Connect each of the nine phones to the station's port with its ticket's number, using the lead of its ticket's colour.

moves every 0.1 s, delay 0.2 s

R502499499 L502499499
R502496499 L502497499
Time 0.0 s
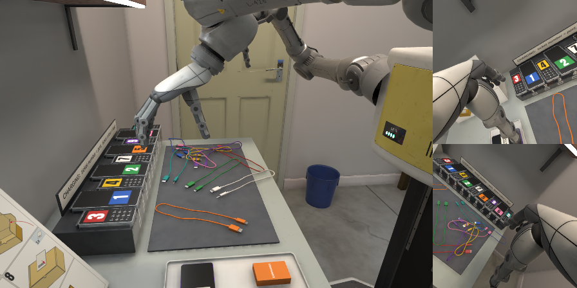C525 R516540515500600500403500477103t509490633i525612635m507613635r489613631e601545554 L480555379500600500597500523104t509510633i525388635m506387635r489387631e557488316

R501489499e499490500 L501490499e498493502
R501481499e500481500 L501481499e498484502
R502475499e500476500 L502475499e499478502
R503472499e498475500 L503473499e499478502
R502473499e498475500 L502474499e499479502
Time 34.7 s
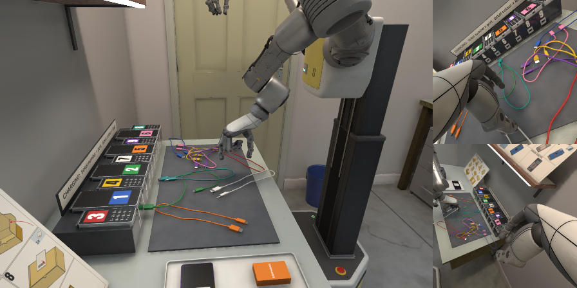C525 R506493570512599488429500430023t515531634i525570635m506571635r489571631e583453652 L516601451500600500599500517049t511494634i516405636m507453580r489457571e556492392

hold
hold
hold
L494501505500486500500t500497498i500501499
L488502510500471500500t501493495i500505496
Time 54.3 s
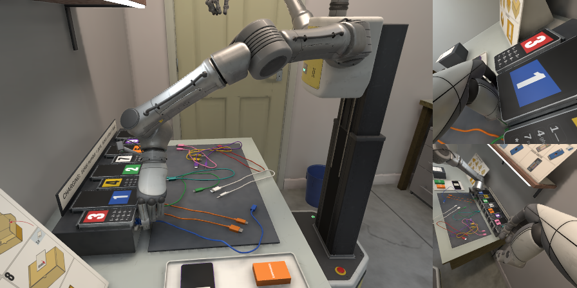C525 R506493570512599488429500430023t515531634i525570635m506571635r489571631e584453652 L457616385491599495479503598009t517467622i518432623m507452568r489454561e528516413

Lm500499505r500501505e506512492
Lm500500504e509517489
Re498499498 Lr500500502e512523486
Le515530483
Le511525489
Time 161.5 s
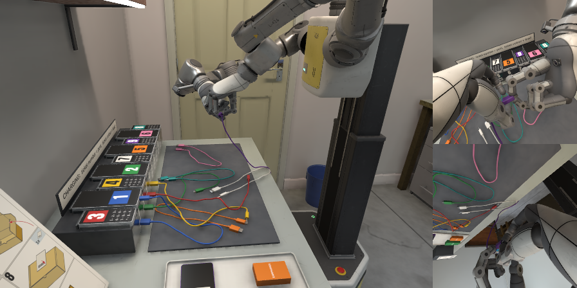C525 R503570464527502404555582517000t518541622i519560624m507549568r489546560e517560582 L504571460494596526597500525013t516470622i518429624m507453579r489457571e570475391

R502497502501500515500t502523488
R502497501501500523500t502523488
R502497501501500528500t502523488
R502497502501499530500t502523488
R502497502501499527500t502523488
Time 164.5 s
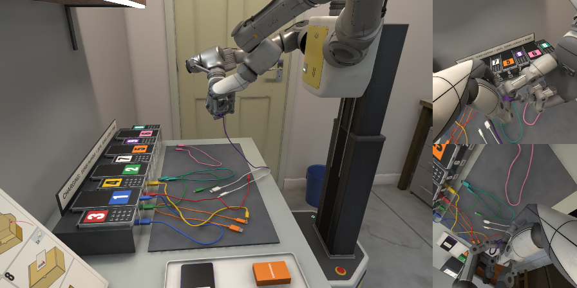C525 R503570464521520404495598520000t518541622i519560624m507549568r489546560e511546590 L504571460494596526597500525002t518462622i519436624m507453576r489457568e570475391

Rt501524488 Lt502477489m500500497r500500497
Rt501524488 Lt502477489m500500497r500499497
Rt501524488 Lt502477489m500500497r500499497
Rt501524488 Lt502477489m500500497
Rt501524488 Lt502477489m500499497r500499498
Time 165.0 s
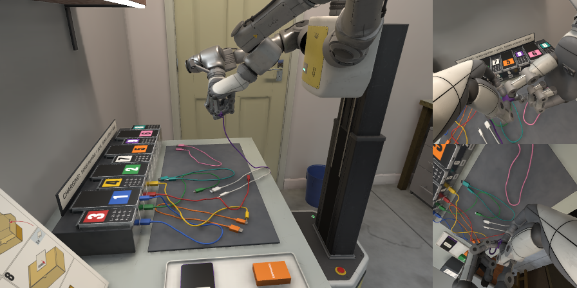C525 R503570464521520404495598520000t518541622i519560624m507549568r489546560e511546590 L504571460494596526597500525001t518462622i519436624m507453571r489456563e570475392

Rt501524488 Lt502477489
Rt501524488 Lt502477489m500499499r500499499
Rt501519491i504483490 Lt502477489r500498499
Rt500508497i501493497 Lt502477489
Rt500499500i500500501 Lt502477489
Ri500501500 Lt502477489
Rt500499500 L501498502t502477489
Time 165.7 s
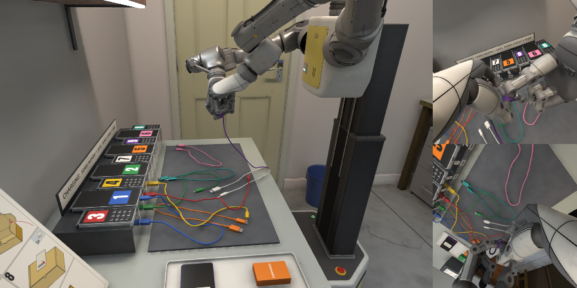C525 R503570464521520404495598520000t518540622i519560624m507549568r489546560e511546590 L504571460494596526597500525002t518462622i519436624m507452568r489453560e570475392

Ri500501499 Lt502476489
Rt500498500i500503500 Lt502476489
Rt499494500i499508500m500499503r500499503 Lt502476489
Rt499490500i499509500m500498507r500499506 Lt502476489
Rt499493500m500498508r500499506 Lt502476489
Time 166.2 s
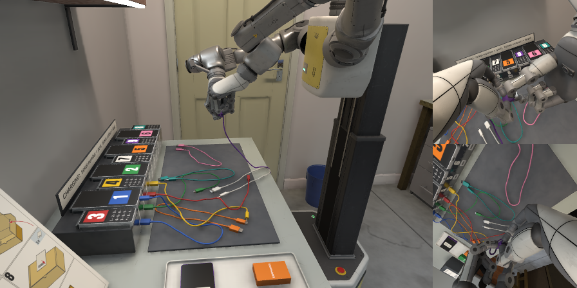C525 R503570464521520404495598520001t518538622i519562624m507549568r489546560e511546590 L504571461494596526597499525002t518462622i519437624m507452568r489453560e569474392

Rt500498500m500499507r500499506 Lt502476489
Rm500500505r500499505 Lt502476489
Rm500501504r500499504 Lt502476489
Lt502476489
Lt502476489
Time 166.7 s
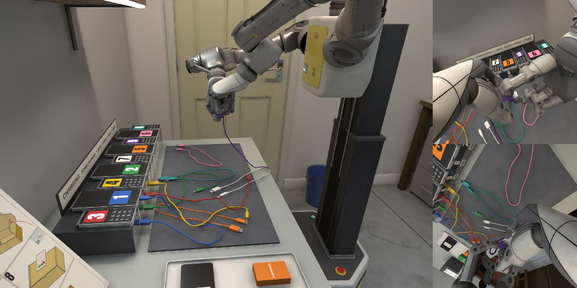C525 R503570464521520404495598520012t516530622i518571624m507546578r489544569e511546590 L504571461494596526597500525002t518463622i519437624m507452568r489453560e569474392

R501498505 Lt502476489
R500497510 Lt502476489
R499497513 Lt502476489i504523487
R499496513 Lt502476489
R499495511500499502500 Lt502476489
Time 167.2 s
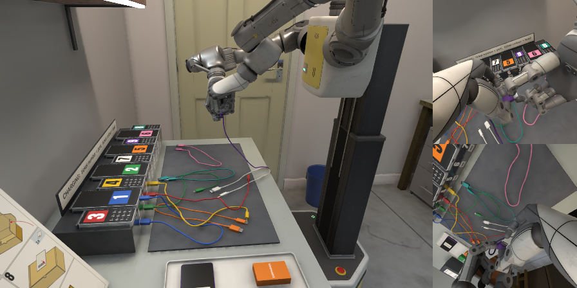C525 R503569465520520404495598520012t516531622i518571624m507547580r489544571e511546591 L504571460494596526597500525002t518463622i519437624m507452568r489453560e570474392

R500493510500497504500 Lt502476489
R501488514501494506500 Lt502476489
R501483520502491508500 Lt502476489
R501478527502487511500 Lt502476489
R501474532502485514500 Lt502476489
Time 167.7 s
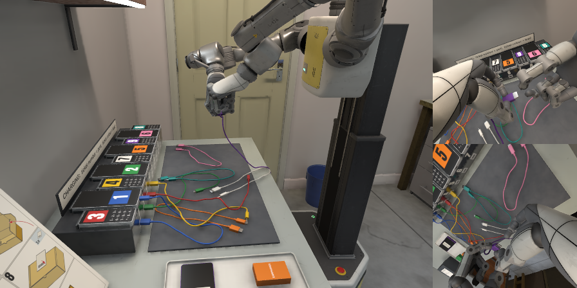C525 R502566472524522405489597520012t516531622i518571624m507547580r489544571e511544597 L504571461494596526597500525002t518462622i520437624m507452568r489453560e570475392

R501471536503483516500 Lt503476489
R501470537504483517500 Lt503476489
R501469537504482517500 Lt503476489
R502469538503482516500 Lt503476489
R502469538503482516500 Lt503476489
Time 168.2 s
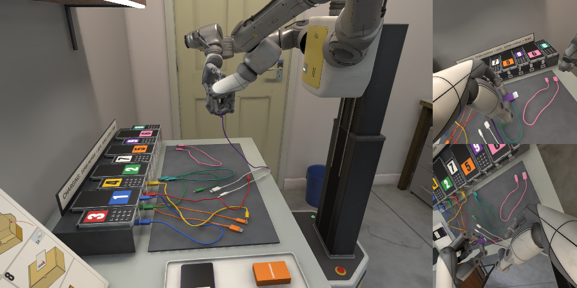C525 R503554489540535416459590518012t516531622i518571624m507547580r489544571e510532609 L504571461494596526597500525002t518462622i520437624m507452568r489453560e570475392

R502469538503482517500 Lt503476489
R502468537504482517500 Lt503476489
R503469537504482517500 Lt503476489
R503469537503481517500 Lt503476489
R503469538503482516500 Lt503476489
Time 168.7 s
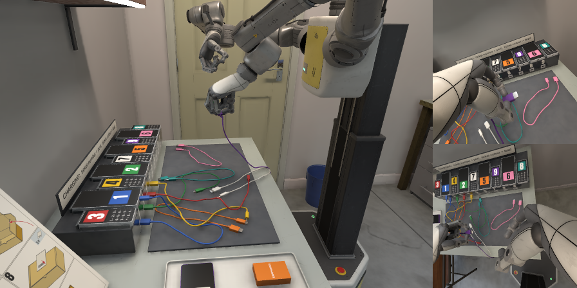C525 R503538509551555434430571505012t516531622i518571624m507547580r489544571e513519623 L504571461494596526597500525002t518462622i520437624m507452568r489453560e570475391

R503469538504482516500 Lt503476489
R504469537504482516500 Lt503476489
R504469537503482517500 Lt503476489
R504470537503482517500 Lt503476489
R505470538504482516500 Lt503476489
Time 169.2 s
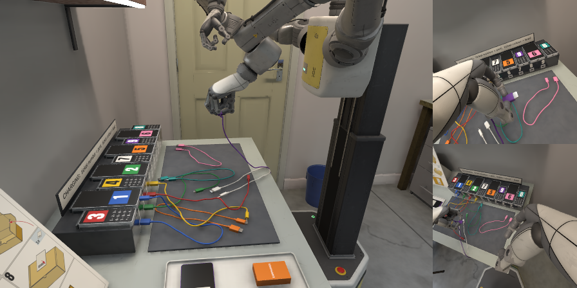C525 R504523530550574455414547482012t516531622i518571624m507547580r489544571e519508636 L504571461494596526597500525002t518462622i520437624m507452568r489453560e570475391

R505470538504482516500 Lt503476489
R505470537503482517500 Lt503476489
R505470537503482517500 Lt503476489
R505471536504483516500 Lt503476489
R505473534504484514500 Lt503476489
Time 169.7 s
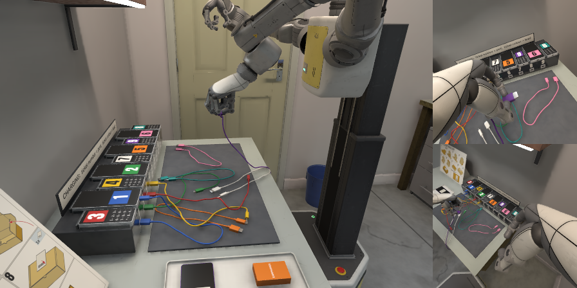C525 R505508551535590474413521455012t516531622i518571624m507547580r489544571e529502648 L504571461494596526597500525002t518462622i520437624m507452568r489453560e570475391

R504477529503486512500 Lt504476489
R503482524502489510500 Lt504476489
R503487517502492508500
R502491511501494505500
R502495505501497502500
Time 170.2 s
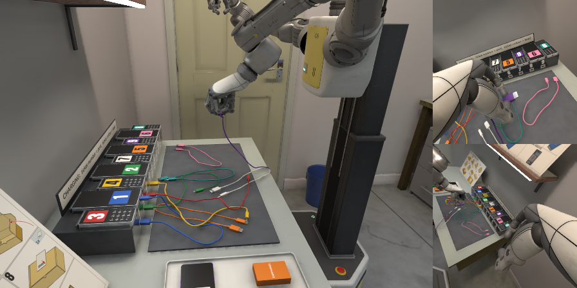C525 R506495568516598486425503434012t516531622i518571624m507547580r489544571e537499656 L504571461494596526597500525002t518462622i520437624m507452568r489453560e570475391

hold
R501499500
hold
L501500501500499500500
L494507504499493500500
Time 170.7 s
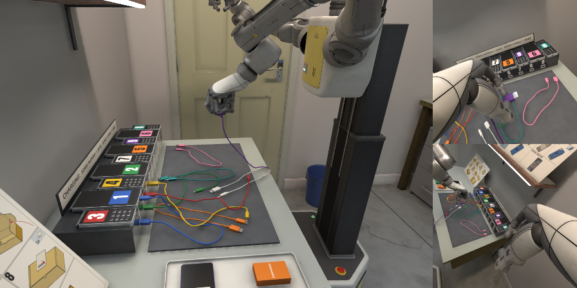C525 R506493571512598488429500430012t516531622i518571624m507547580r489544571e538498657 L504571461494596526597500525002t518462622i520437624m507452568r489453560e570475392

L485515509497486500500
L476523515496479500500
L470528519496474499500
L468530521496471499500
L469530521495471499500
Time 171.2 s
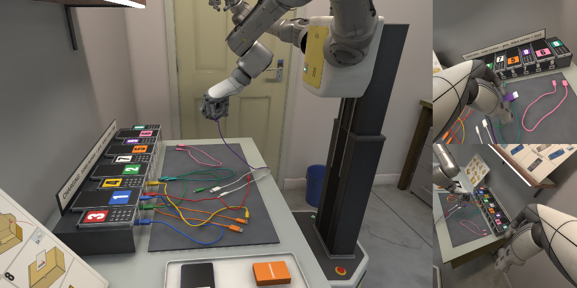C525 R506493571512598488429500430012t516531622i518571624m507547580r489544571e538498657 L498576464490597521591500542002t518462622i520437624m507452568r489453560e553475400

L470530521495471499500e445528559
L469530520496471498500e454531558
L469530519496472498500
L468531519497472497500
L468531519498472497500
